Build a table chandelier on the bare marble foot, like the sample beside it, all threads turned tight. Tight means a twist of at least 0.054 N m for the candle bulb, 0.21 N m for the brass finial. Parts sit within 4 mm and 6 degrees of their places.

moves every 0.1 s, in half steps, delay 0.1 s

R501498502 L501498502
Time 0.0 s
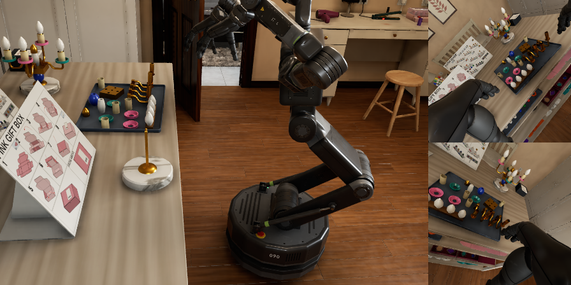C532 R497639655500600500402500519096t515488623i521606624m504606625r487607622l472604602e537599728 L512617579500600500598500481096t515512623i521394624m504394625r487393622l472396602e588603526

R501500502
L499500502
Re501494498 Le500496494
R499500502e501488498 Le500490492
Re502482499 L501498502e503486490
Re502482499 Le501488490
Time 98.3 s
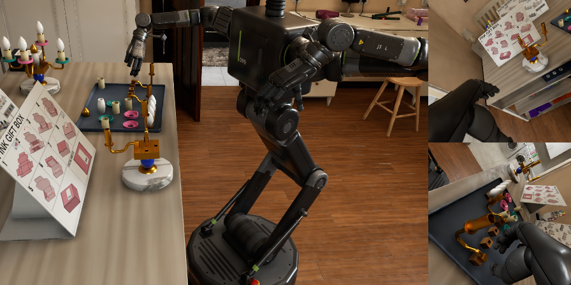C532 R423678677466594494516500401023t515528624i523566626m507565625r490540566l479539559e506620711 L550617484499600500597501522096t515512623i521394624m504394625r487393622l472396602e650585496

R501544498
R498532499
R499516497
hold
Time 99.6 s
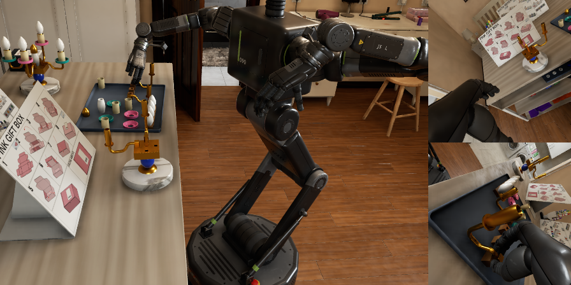C532 R423686677466594494516500401011t515533624i524558625m507560625r490540566l479539559e505621711 L550617484499600500597501522096t515512623i521394624m504394625r487393622l472396602e650585496

Rt500505499i500498499m499498499
Rt501516495i498494497m499493497r500500498l500500498
Rt503526490i498490495m499489495r500500497
Rt503528488i497487495m499488494l501500497
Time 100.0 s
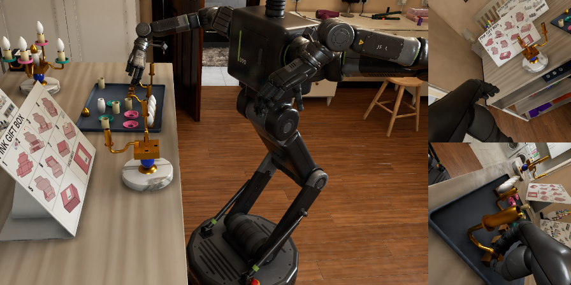C532 R423686677466594495516500401008t515535624i523557625m506558625r490540565l479539558e505621711 L550617484499600500597501522096t515512623i521394624m504394625r487393622l472396602e650585496

Rm499487493r500500497
R499494497i497487495r500500497l501501498
R499482497i498486494m500487494l500500498
R499470497r500500497l500500498e510504501
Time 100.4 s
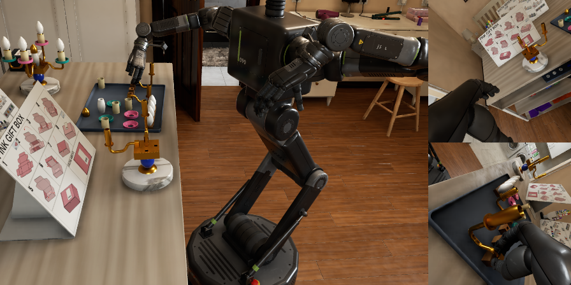C532 R423686677466594494516500401007t515536624i523556625m505558625r490540561l479540555e505620711 L550617484499600500597501522096t515512623i521394624m504394625r487393622l472396602e650585496

R499462497
R500460494r500501497l500501498
R498458480500504500500
R494456460500510500500
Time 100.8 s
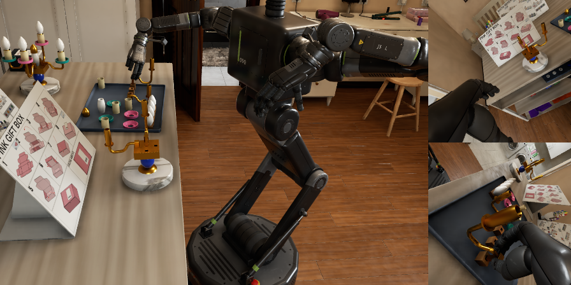C532 R423679676466594495516500401007t515536624i524556625m507558625r490540558l479540553e506620711 L550617484499600500597501522096t515512623i521394624m504394625r487393622l472396602e650585496

R490452434501518498500r500501499l500501498
R487450412501524498500
R490452396500526500500
R492452390500528500500r499501499
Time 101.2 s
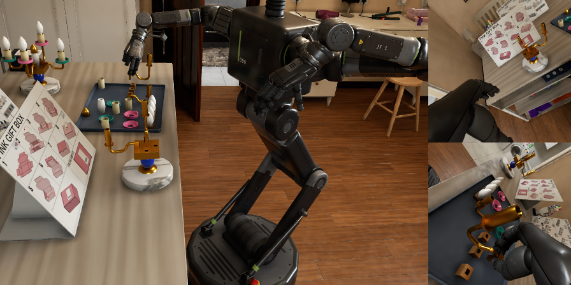C532 R421670663466594499503500400007t515536624i524556625m507558625r490541557l478541551e505617712 L550617484499600500597501522096t515512623i521394624m504394625r487393622l472396602e650585496

R495454389498530499500e468484494
R496456389498532499500
R500458391498532499500
R505458388499532497500
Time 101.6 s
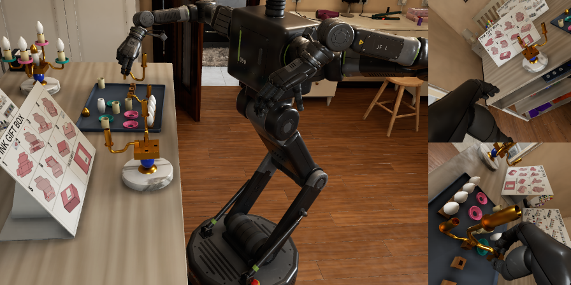C532 R421661642466594506483500401007t515536624i524556625m507558625r490542556l478541551e496612710 L550617484500600500597501522096t515512623i521394624m504394625r487393622l472396602e650585496

R507458389499532497500
R509458389498532499500
R511460390498532499500
R515460389498532499500
